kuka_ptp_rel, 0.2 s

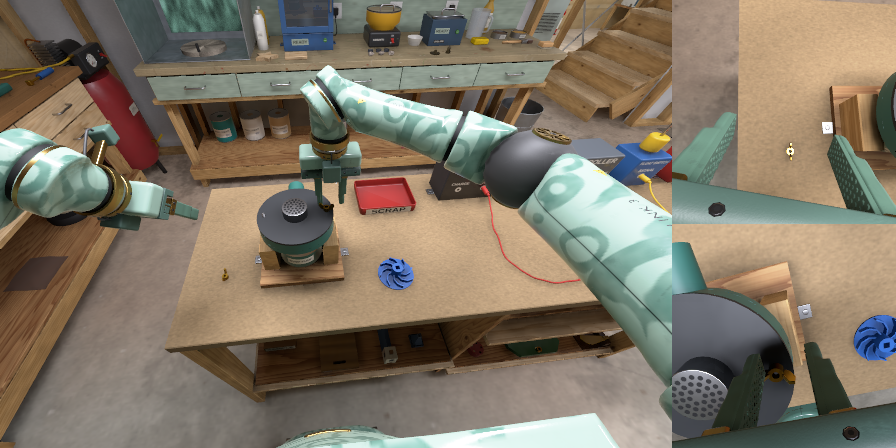R joints 86 10 -80 67 -139 115 19, 544 -40 1028, 0 0 -100, -1 -100 0, 35. L joints 70 63 -65 123 -148 89 19, 498 265 1067, 54 -11 -84, -22 -98 -2, 78. Torso joints 385. Base. Head -6 49. Camera 128 -7 1419, 65 -7 -75, -10 -99 0

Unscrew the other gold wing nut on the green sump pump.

R: PTP_REL {A1 -0.36, A2 -0.01, A3 0.33, A4 1.84, A5 -0.60, A6 1.13, A7 1.17}
R: GRIP(24.6)
L: PTP_REL {A1 -0.08, A2 0.03, A3 0.03, A4 -0.17, A5 0.12, A6 -0.18, A7 -0.09}
